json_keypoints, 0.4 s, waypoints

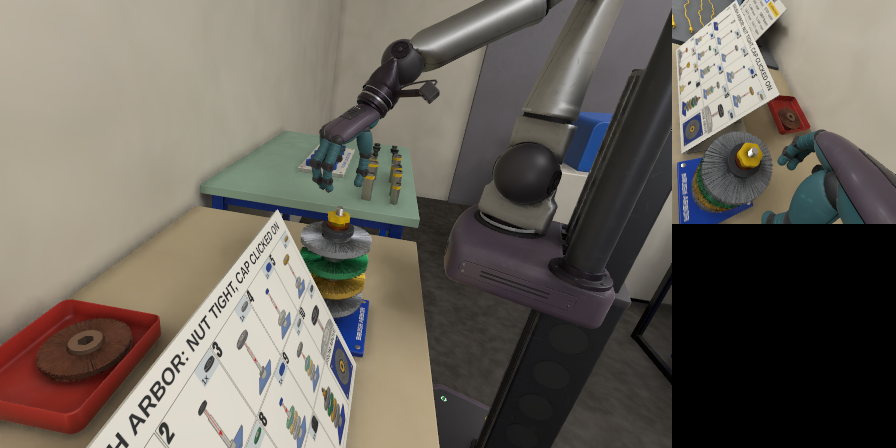R 344 219 270, -1 1 -100, 44 90 1, 56, tips 15 11 124, 23 81 125, 6 83 125, -10 40 66, -21 39 59. Base. Camera 61 796 478, 40 -82 -41, -87 -48 11
{"arm": {"points": [344.5, 217.6, 390.5, 327.0, 184.6, 270.3, 360.3, 252.9, 270.7], "thumb": [15.1, 10.8, 124.4], "index": [23.3, 80.5, 125.3], "middle": [6.4, 83.2, 125.3], "ring": [-10.2, 40.5, 65.8], "little": [-21.3, 39.5, 59.0]}, "base": [0.0, 0.0, 0.000]}

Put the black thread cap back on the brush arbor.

{"arm": {"points": [388.4, 132.2, 321.5, 370.4, 108.2, 201.5, 405.8, 156.6, 201.5], "thumb": [15.3, 25.6, 123.4], "index": [22.8, 72.6, 124.5], "middle": [6.4, 74.2, 124.1], "ring": [-10.2, 40.5, 64.5], "little": [-21.3, 39.5, 57.9]}, "base": [-0.1, -0.2, 0.000]}
